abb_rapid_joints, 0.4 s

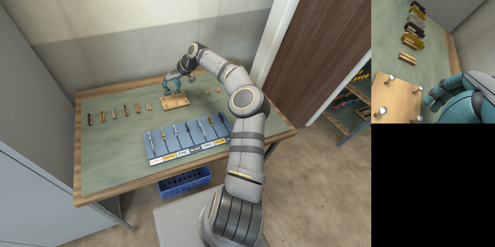R joints 39 65 60 57 -20 62 -63, 619 -11 62, -1 0 -100, 49 87 0, 24, tips 13 21 105, 20 57 105, 5 58 105. Torso joints 508. Base. Camera 11 134 623, 58 -20 -79, -32 -95 0
MoveAbsJ [38.7,64.7,59.9,56.9,-19.5,61.5,-62.9], vmax, fine, tool0;
g_MoveTo 24.3;
Set_thumb [12.8,20.8,104.7];
Set_index [20.4,57.3,105.2];
Set_middle [5.4,57.9,104.7];
Set_torso [507.7];
Set_base [0.0,0.0,0.0];

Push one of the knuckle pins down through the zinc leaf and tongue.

MoveAbsJ [38.8,65.3,59.6,57.6,-19.6,60.5,-63.2], vmax, fine, tool0;
g_MoveTo 15.8;
Set_thumb [12.8,26.8,104.7];
Set_index [20.3,52.3,105.2];
Set_middle [5.4,53.9,105.7];
Set_base [0.0,0.1,0.0];
